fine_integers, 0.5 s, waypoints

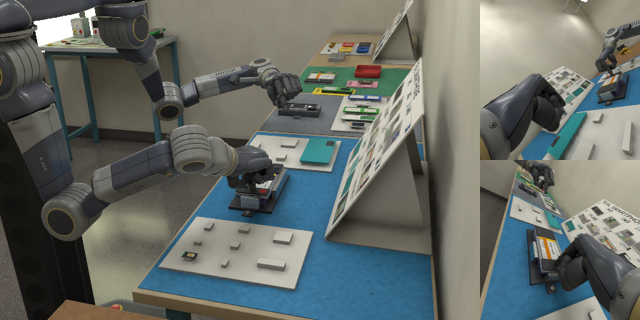R 475 -21 49, 10 35 -93, 45 82 35, 0, tips 21 44 80, 18 47 124, 6 43 75, -10 40 66, -22 39 60. L 475 305 119, 44 -63 -64, -36 53 -77, 0, tips 21 -44 80, 17 -48 124, 6 -43 74, -10 -40 66, -22 -39 60. Base. Camera 749 -922 528, -29 87 -40, 95 30 -4
47543,-2085,4920,7492,29867,5769,0,2081,4433,8010,1750,4748,12440,577,4310,7463,-967,3972,6642,-2183,3899,5961,47487,30489,11923,-7764,25179,-11777,0,2128,-4367,8037,1723,-4753,12441,630,-4338,7418,-988,-3982,6609,-2219,-3888,5990,0,0,0

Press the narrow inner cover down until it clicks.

47512,-2003,5199,7523,30050,5449,0,2077,4438,8006,1625,4947,12528,576,4310,7453,-969,3972,6632,-2177,3901,5952,47691,30515,11853,-7780,25193,-11778,0,2127,-4367,7998,1680,-4756,12438,624,-4308,7432,-993,-3954,6664,-2232,-3858,5971,6,-1,-1
